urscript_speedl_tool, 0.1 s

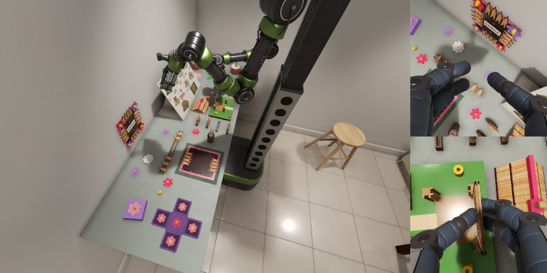R 123 838 1006, -24 85 -47, -95 -12 27, 0, tips 0 -8 144, 12 9 146, -12 7 146. L -159 515 687, -50 85 -17, -33 0 95, 20, tips 0 19 145, 12 -18 147, -12 -18 147. Base. Camera 935, 4 79 61, 100 -5 0

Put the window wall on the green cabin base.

speedl(in_tool([-0.006, -0.001, 0.012, 0.00, 0.00, 0.00]), a=5) # right
rq_move(255) # right
set_thumb([0.000, 0.000, 0.000]) # right
set_index([0.000, 0.000, 0.000]) # right
set_middle([0.000, 0.000, 0.000]) # right
speedl(in_tool([0.000, 0.000, 0.000, 0.00, 0.00, 0.00]), a=5) # left
rq_move(215) # left
set_thumb([0.000, 0.000, 0.000]) # left
set_index([0.000, 0.000, 0.000]) # left
set_middle([0.000, 0.000, 0.000]) # left
set_base([0.000, 0.000, 0.00])
